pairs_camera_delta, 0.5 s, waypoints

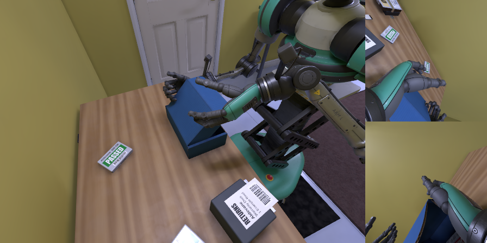R -10 -108 623, -16 51 -84, -99 -11 12, 0, tips 64 96 80, 23 81 105, 5 84 111, -13 78 106, -32 68 91. L 51 -65 454, -79 -30 54, 43 -90 13, 57, tips 58 -27 122, 21 -101 124, 4 -97 122, -13 -94 119, -30 -85 104. Base. Camera 552, -6 -68 -73

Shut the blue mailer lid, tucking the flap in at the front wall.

R: position x=-1 y=+2 z=+2 rotation rx=+0.0 ry=+0.6 rz=-0.2 thumb thumb_x=+0 thumb_y=+0 thumb_z=+0 index index_x=+0 index_y=+0 index_z=+0 middle middle_x=+0 middle_y=+0 middle_z=+0 ring ring_x=+0 ring_y=+0 ring_z=+0 little little_x=-1 little_y=-1 little_z=-1 | L: position x=+0 y=+0 z=+0 grip=+39 thumb thumb_x=-43 thumb_y=+40 thumb_z=+1 index index_x=+0 index_y=-5 index_z=+0 middle middle_x=+0 middle_y=-9 middle_z=+3 ring ring_x=+0 ring_y=-13 ring_z=+2 little little_x=+3 little_y=-20 little_z=-2 | base forward=+0 left=+0 turn_left=+0.0
